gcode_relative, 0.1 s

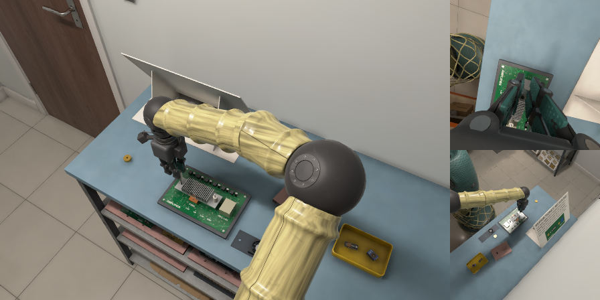R 698 -4 106, 0 -1 -100, 95 -30 0, 13. Base. Camera 129 -306 997, 59 15 -79, 22 -98 -3

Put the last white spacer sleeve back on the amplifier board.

G91 G1 X-0.9 Y0.2 Z-2.0 A0.0 B0.0 C0.0 S10.4
